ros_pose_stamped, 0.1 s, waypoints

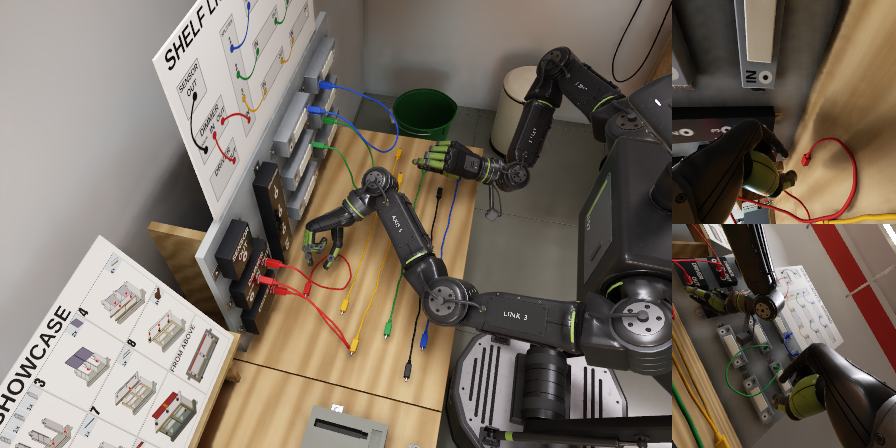R 458 -218 111, 94 -15 -29, 33 44 83, 8, tips 15 30 125, 15 63 126, 6 44 74, -10 40 66, -22 39 60. L 628 80 62, 1 72 -70, -99 -7 -8, 10, tips 15 -29 125, 15 -64 125, 6 -43 75, -10 -40 66, -22 -39 60. Base. Camera 365 675 1066, 20 -56 -80, -96 -28 -5
right_pose: {position: {x: 0.4582, y: -0.2182, z: 0.1112}, orientation: {x: 0.459, y: 0.659, z: 0.260, w: 0.536}}
right_gripper: {position: 0.0077}
right_thumb: {thumb_x: 0.0146, thumb_y: 0.0304, thumb_z: 0.1247}
right_index: {index_x: 0.0152, index_y: 0.0627, index_z: 0.1257}
right_middle: {middle_x: 0.0063, middle_y: 0.0436, middle_z: 0.0742}
right_ring: {ring_x: -0.0100, ring_y: 0.0402, ring_z: 0.0660}
right_little: {little_x: -0.0215, little_y: 0.0392, little_z: 0.0598}
left_pose: {position: {x: 0.6278, y: 0.0804, z: 0.0622}, orientation: {x: -0.683, y: 0.618, z: 0.259, w: 0.291}}
left_gripper: {position: 0.0103}
left_thumb: {thumb_x: 0.0151, thumb_y: -0.0286, thumb_z: 0.1246}
left_index: {index_x: 0.0155, index_y: -0.0645, index_z: 0.1254}
left_middle: {middle_x: 0.0060, middle_y: -0.0434, middle_z: 0.0746}
left_ring: {ring_x: -0.0099, ring_y: -0.0404, ring_z: 0.0663}
left_little: {little_x: -0.0216, little_y: -0.0389, little_z: 0.0601}
base: {forward: 0.0000, left: 0.0000, turn_left: 0.000}

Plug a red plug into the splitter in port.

right_pose: {position: {x: 0.4582, y: -0.2176, z: 0.1106}, orientation: {x: 0.458, y: 0.660, z: 0.259, w: 0.536}}
right_gripper: {position: 0.0083}
right_thumb: {thumb_x: 0.0147, thumb_y: 0.0304, thumb_z: 0.1248}
right_index: {index_x: 0.0150, index_y: 0.0626, index_z: 0.1257}
right_middle: {middle_x: 0.0063, middle_y: 0.0439, middle_z: 0.0739}
right_ring: {ring_x: -0.0101, ring_y: 0.0399, ring_z: 0.0664}
right_little: {little_x: -0.0213, little_y: 0.0392, little_z: 0.0599}
left_pose: {position: {x: 0.6411, y: 0.1081, z: 0.0458}, orientation: {x: -0.682, y: 0.620, z: 0.256, w: 0.290}}
left_gripper: {position: 0.0105}
left_thumb: {thumb_x: 0.0152, thumb_y: -0.0286, thumb_z: 0.1246}
left_index: {index_x: 0.0153, index_y: -0.0649, index_z: 0.1254}
left_middle: {middle_x: 0.0058, middle_y: -0.0436, middle_z: 0.0737}
left_ring: {ring_x: -0.0102, ring_y: -0.0405, ring_z: 0.0658}
left_little: {little_x: -0.0212, little_y: -0.0389, little_z: 0.0604}
base: {forward: -0.0001, left: -0.0004, turn_left: 0.000}
